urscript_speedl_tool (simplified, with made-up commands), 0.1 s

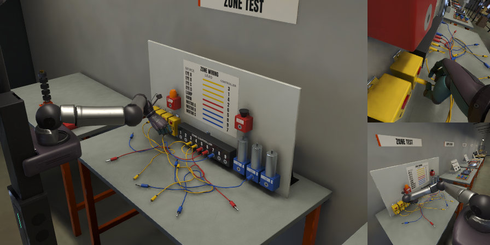R -110 1014 1900, 30 92 24, 62 0 -79, 6, tips 15 32 106, 18 62 108, 7 44 64, -11 43 57, -22 42 51. Base. Camera 1077, -1 45 89, 100 2 0

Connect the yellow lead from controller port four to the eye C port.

speedl(in_tool([-0.111, 0.188, -0.118, 0.44, -0.09, -0.67]), a=5)
rq_move(225)
set_thumb([-0.006, -0.060, 0.003])
set_index([-0.010, 0.049, 0.000])
set_middle([0.000, -0.004, 0.016])
set_ring([0.010, -0.001, 0.018])
set_little([-0.008, -0.007, -0.012])
set_base([0.000, 0.000, 0.00])
